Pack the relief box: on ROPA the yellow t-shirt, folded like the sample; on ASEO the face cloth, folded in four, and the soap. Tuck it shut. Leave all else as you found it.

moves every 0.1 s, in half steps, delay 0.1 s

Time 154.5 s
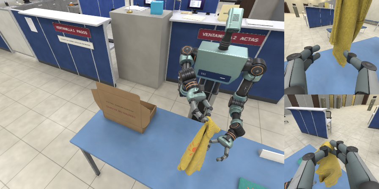C542 R568629354520534408403497478000t500493646i512503647m488501646e577672452 L606722358421526444442499581060t500539645i512462647m488462646e688717462

hold
hold
hold
hold
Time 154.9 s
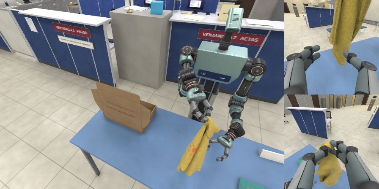C542 R568629354520534408403497478000t500493646i512503647m488501646e577672452 L606722358421526444442499581060t500539645i512462647m488462646e688717462

hold
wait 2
L486500496498498501500t500496500i500504500m500504500
L473504490497496503500t500495500i500505500m500505500
L466504488495496504500t500495500i500505500
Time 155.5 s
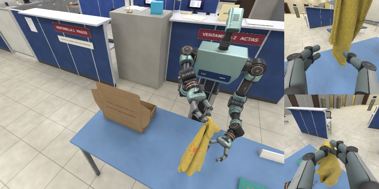C542 R568629354520534408403497478000t500493646i512503647m488501646e577672452 L604722357422525443441500581057t500537645i512464647m488464646e686717462

L466504488495498504500t500499500i500501500m500501500
L468504488497498503500t500492499i500506499m500506500
L472506486497498503500t500498500i500502500m500503500
L470504485496498506500t500490498i500508499m500507499
